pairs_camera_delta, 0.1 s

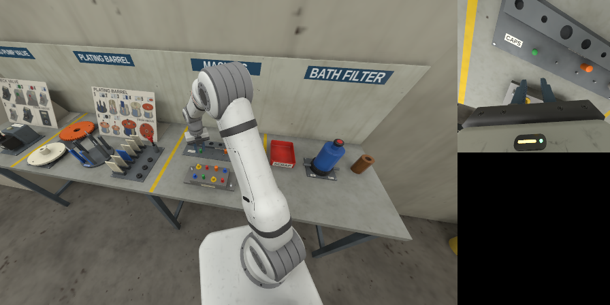R -155 -15 822, 1 68 74, 94 -26 23, 28. Camera 694, 0 -67 -74

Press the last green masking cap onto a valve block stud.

position x=-9 y=-19 z=+37 rotation rx=+0.6 ry=-6.0 rz=-6.7
